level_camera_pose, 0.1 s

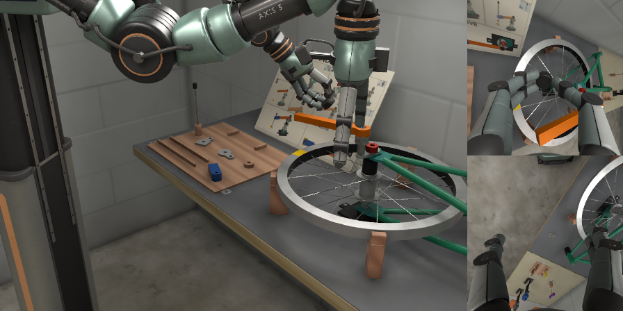R 162 301 679, 0 100 0, 32 0 95, 126, tips 0 -75 146, 12 74 147, -12 74 147. L 216 420 1166, 65 75 -6, 50 -49 -72, 18, tips 0 18 145, 12 -17 146, -12 -18 146. Base. Camera 1461, -1 44 90, 100 2 0
R541575420500600500532500595126t500500500i500500500m500500500 L554605541565575494550451428018t500500500i500500500m500500500 B500500500

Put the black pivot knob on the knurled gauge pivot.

L559597529557582493552458426004t500491497i500508497m500507498
